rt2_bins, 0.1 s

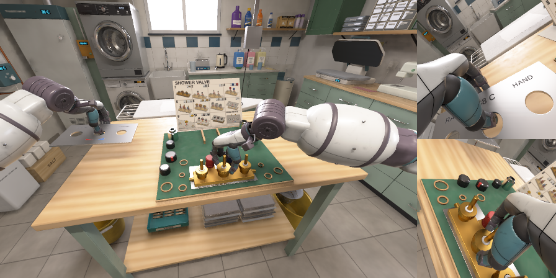R 658 -149 76, -1 1 -100, 79 62 0, 28, tips 21 25 153, 22 92 155, 9 54 81. L 924 345 143, 19 0 -98, -98 0 -19, 50, tips 22 -22 154, 30 -92 155, 6 -93 155. Base. Head -10 33. Camera 239 -16 478, 83 -14 -55, -17 -99 0

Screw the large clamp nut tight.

0 127 128 129 127 128 97 227 128 128 128 128 128 128 128 129 127 128 128 128 128 128 128 180 128 128 128 128 128 128 128 128 128 128 128 128 128 128
